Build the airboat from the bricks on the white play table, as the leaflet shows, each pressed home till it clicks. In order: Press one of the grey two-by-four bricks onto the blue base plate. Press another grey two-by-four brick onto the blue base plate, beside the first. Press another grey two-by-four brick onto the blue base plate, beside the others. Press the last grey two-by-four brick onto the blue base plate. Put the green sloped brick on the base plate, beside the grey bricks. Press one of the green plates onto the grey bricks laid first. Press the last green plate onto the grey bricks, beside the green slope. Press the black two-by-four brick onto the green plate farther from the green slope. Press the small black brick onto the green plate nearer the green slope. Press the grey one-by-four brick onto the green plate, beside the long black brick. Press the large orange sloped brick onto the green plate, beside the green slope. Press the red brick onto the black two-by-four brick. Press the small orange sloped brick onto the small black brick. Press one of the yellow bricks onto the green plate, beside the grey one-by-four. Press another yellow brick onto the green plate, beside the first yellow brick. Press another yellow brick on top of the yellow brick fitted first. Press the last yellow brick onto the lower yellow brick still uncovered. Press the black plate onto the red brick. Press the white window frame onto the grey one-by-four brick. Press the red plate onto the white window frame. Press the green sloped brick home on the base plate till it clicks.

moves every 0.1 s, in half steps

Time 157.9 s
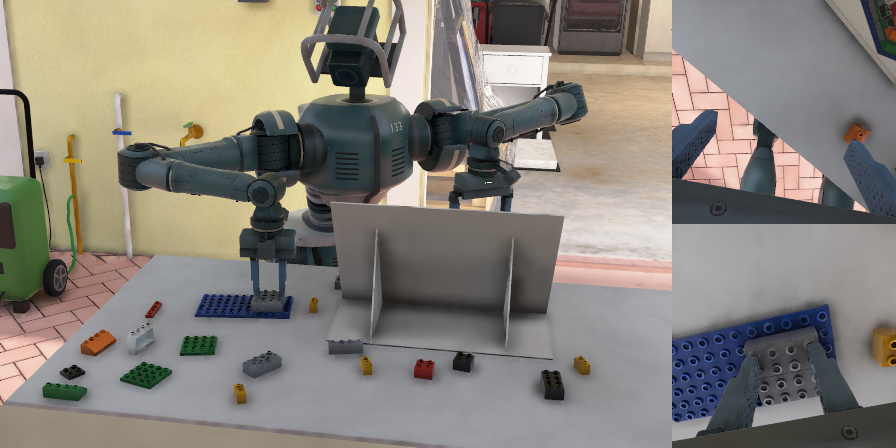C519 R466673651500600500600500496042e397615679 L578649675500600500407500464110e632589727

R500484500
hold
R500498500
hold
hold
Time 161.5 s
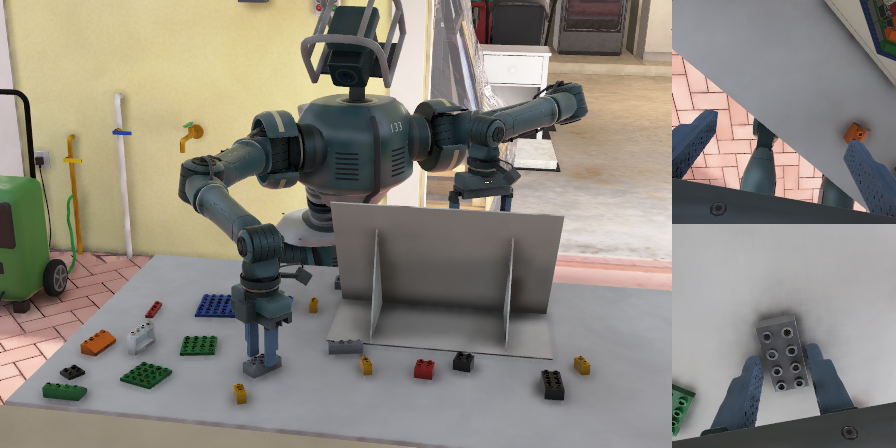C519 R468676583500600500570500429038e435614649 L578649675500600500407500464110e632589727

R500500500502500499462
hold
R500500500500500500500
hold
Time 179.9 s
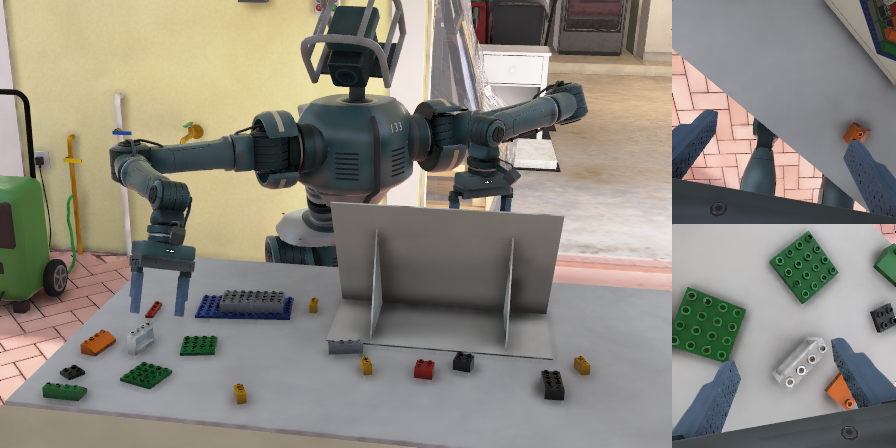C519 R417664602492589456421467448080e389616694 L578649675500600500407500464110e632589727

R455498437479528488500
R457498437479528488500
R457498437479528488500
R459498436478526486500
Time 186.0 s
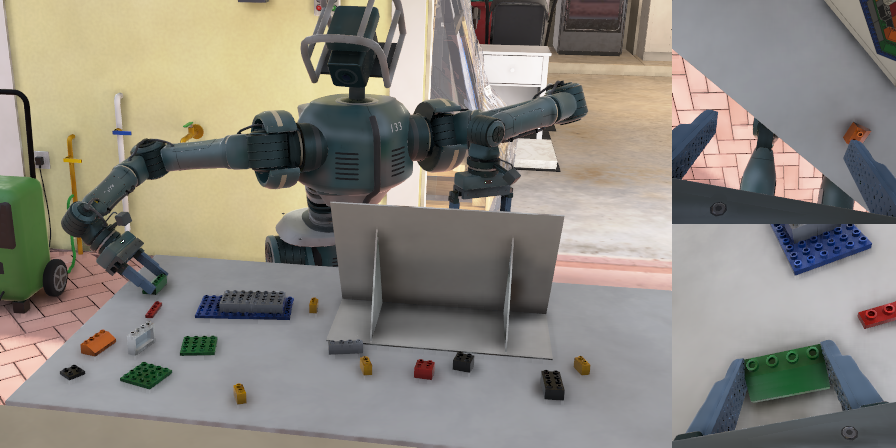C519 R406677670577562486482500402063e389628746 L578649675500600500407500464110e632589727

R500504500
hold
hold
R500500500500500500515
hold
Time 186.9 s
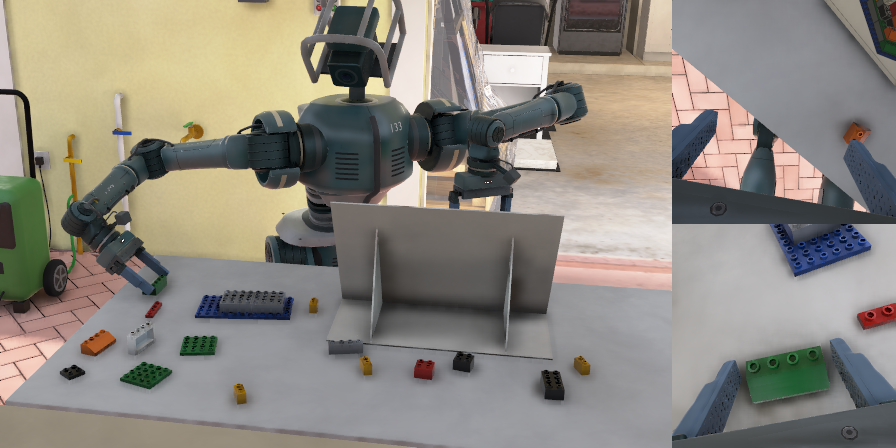C519 R406676670577562486482500402078e389628747 L578649675500600500407500464110e632589727

R500462500503500508500
R497474499505500520500
R496486499506500530500
R494492502505500532500
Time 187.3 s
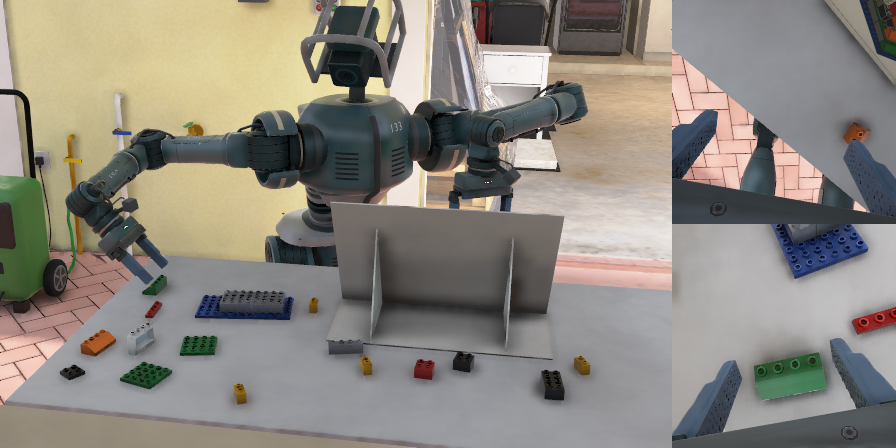C519 R406671670567574488482500402078e389623748 L578649675500600500407500464110e632589727

R494492502506500534493e501474510
R496492499506500534500e499474504
R497494499506500534500e498472501
R498494501506500534500
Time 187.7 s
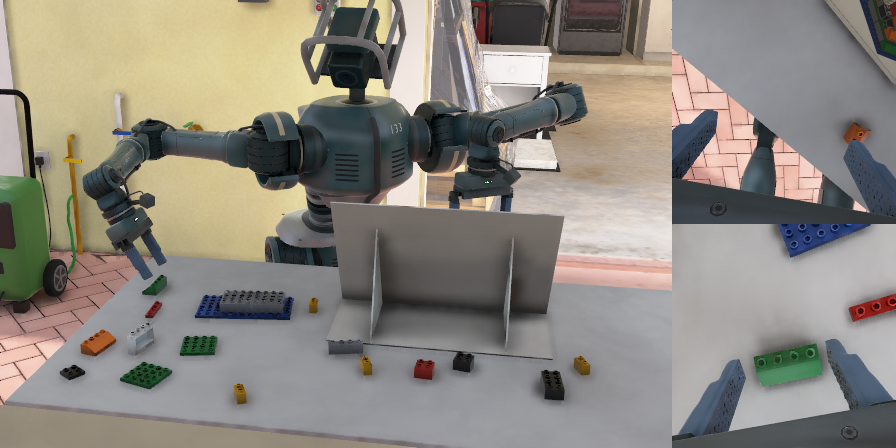C519 R405669670546589491482500402071e389617749 L578649675500600500407500464110e632590727

R500496500506500534500
R502500499506500534500
R504502499506498534500
R502506499507500533500e495480480
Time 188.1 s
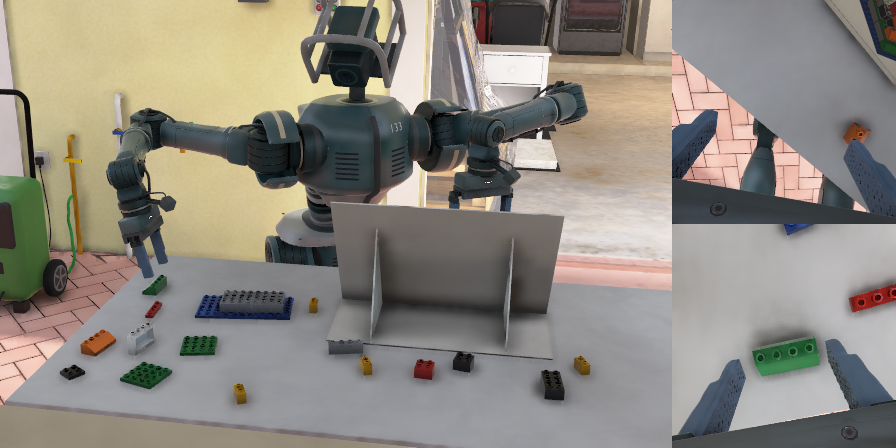C519 R405669670525597495482499402071e388610747 L578649675500600500407500464110e632589727

R500508500507500533500
R498510501506500534500
R496510501503500527500
hold
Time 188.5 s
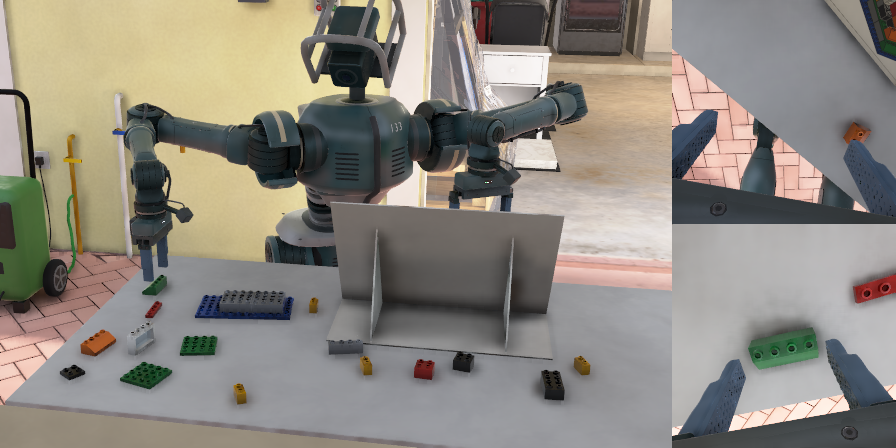C519 R405671670500600499482499402071e388606743 L578649675500600500407500464110e632589727

R500500500501500504500
hold
R500500500
R498506501
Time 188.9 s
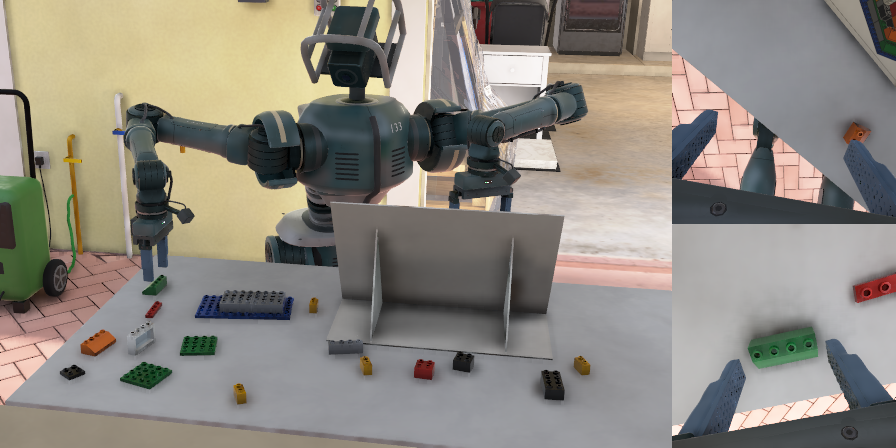C519 R405671670499600500482500402071e387606742 L578649675500600500407500464110e632589727

R499514503
R499520503
R498520501
R498514501
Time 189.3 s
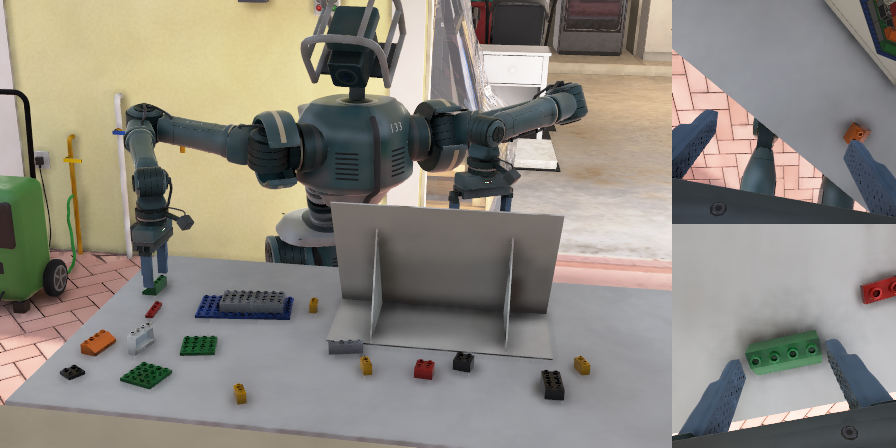C519 R404675671500600500482500402071e387606742 L578649675500600500407500464110e632589727

R500506500
hold
hold
R500500500500500500460
R500500500500500500460
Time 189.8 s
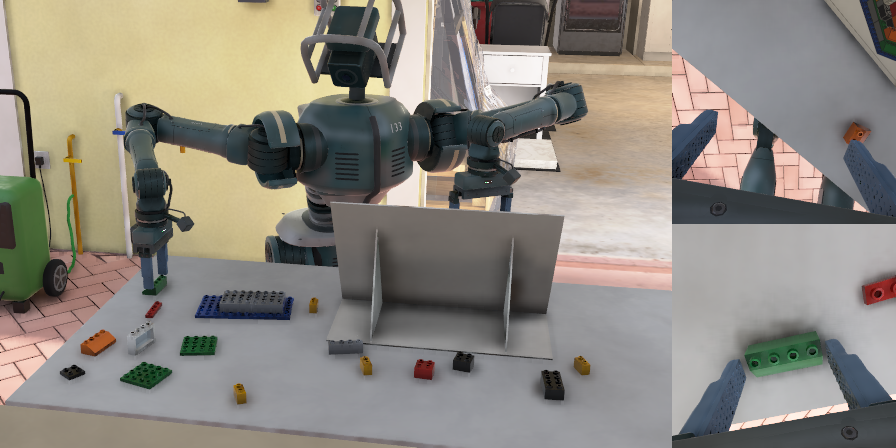C519 R404676671500600500482500402070e387606742 L578649675500600500407500464110e632589727

R500500500500500500460
R500500500500500500460
R500500500500500500490
R500500500500500500490
R502488499500500500490
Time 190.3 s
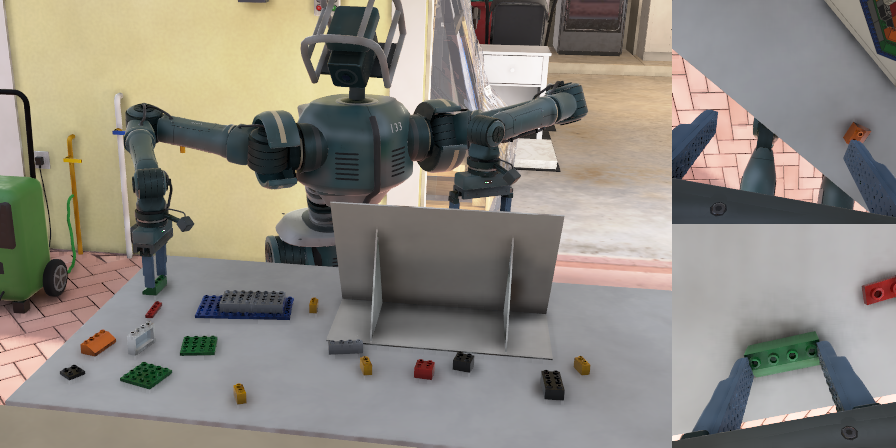C519 R404676671500600500482500402057e387606742 L578649675500600500407500464110e632589727

R507466495500498500500e500502500
R523450486500494500500e496504489
R546444469500492500500e490506459
R566456453502492499500e485506427
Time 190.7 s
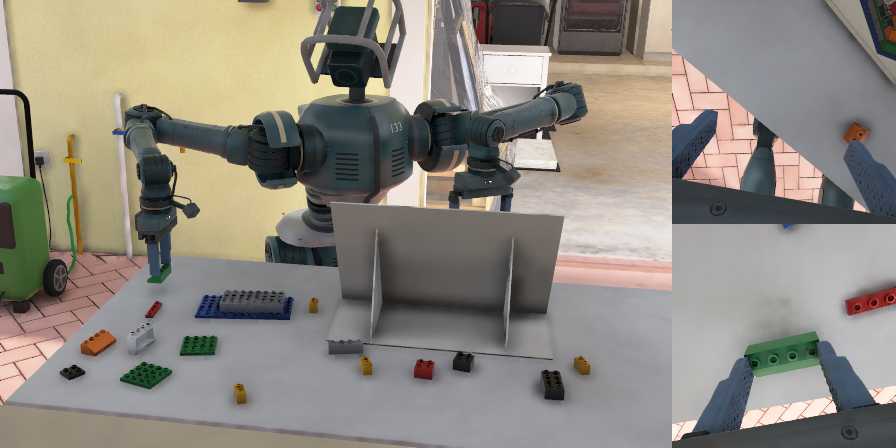C519 R408668669500600500485499401057e386606738 L578649675500600500407500464110e632589727

R581474446502492499500e485512408
R586490442500492500500
R586498442499492498500
R581506446499492498500
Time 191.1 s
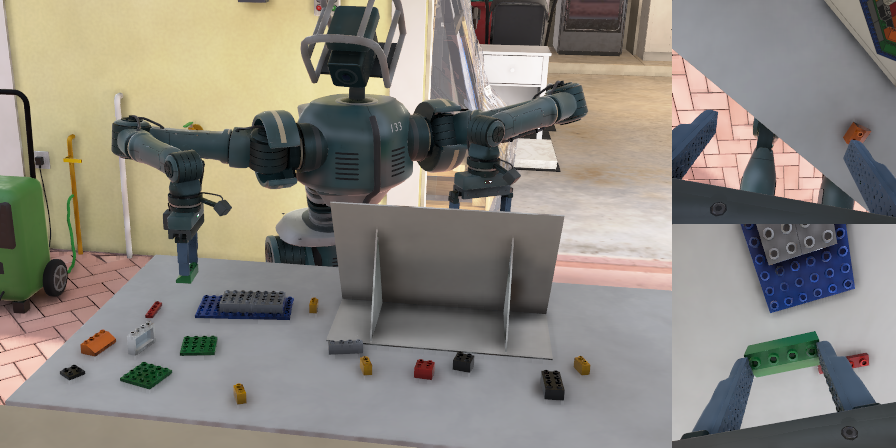C519 R427663655500600500492500400057e385609716 L578649675500600500407500464110e632589727

R572510451499492498500
R555514464500494500500
R536518477498496501500
R521516486
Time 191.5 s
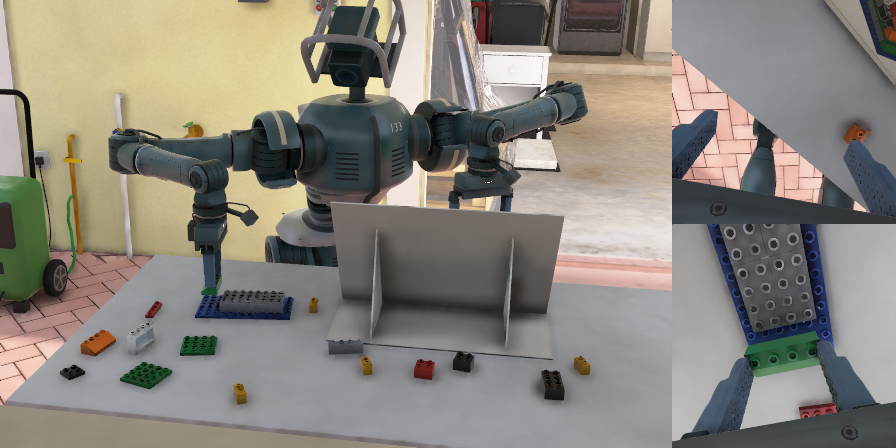C519 R439666647499600500496500400057e387613701 L578649675500600500407500464110e632589727

hold
hold
hold
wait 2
R497500499
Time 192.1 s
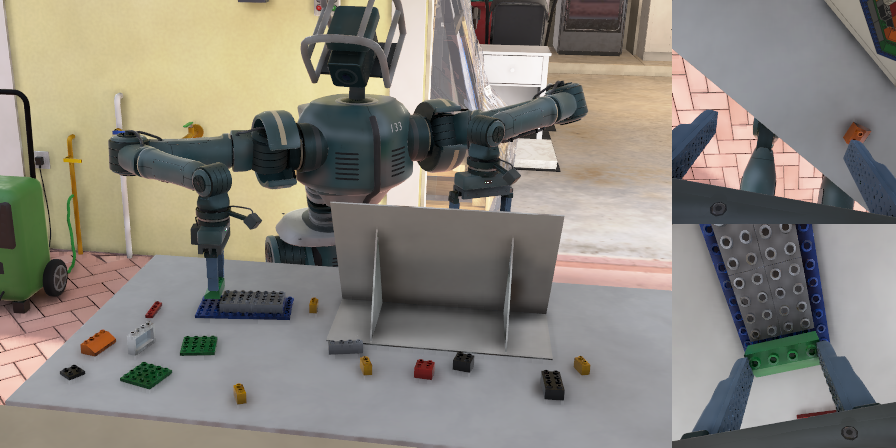C519 R440667647500600500496500400057e387613700 L578649675500600500407500464110e632589727

hold
hold
hold
R498504501
R496508499
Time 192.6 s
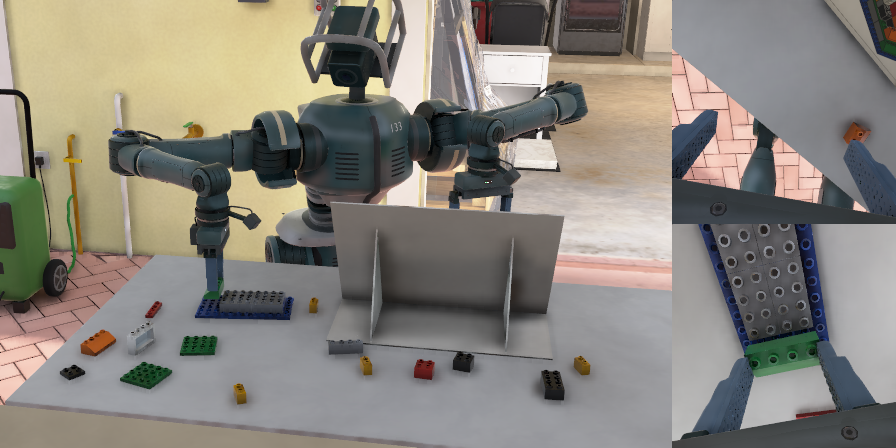C519 R439667647500600500496500400057e387613700 L578649675500600500407500464110e632589727

R496508499
R497508499
R500512500
R503518501
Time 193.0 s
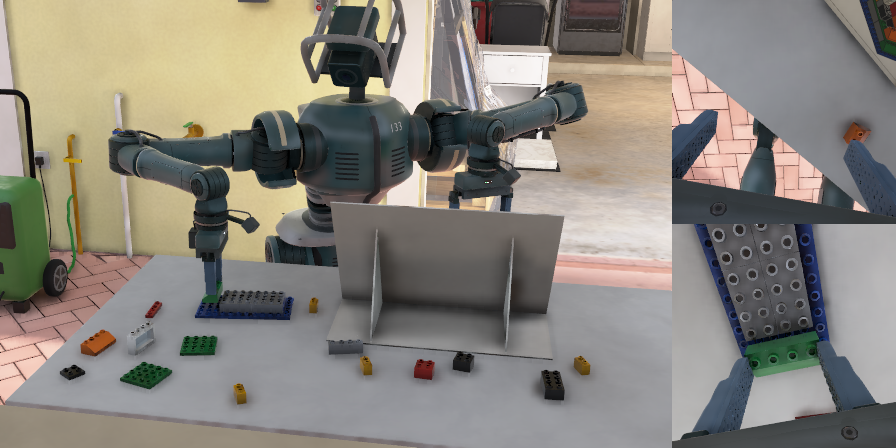C519 R439669646500600500496500400057e387613700 L578649675500600500407500464110e632589727

R503518501
R502516499
R500514500
R500512500
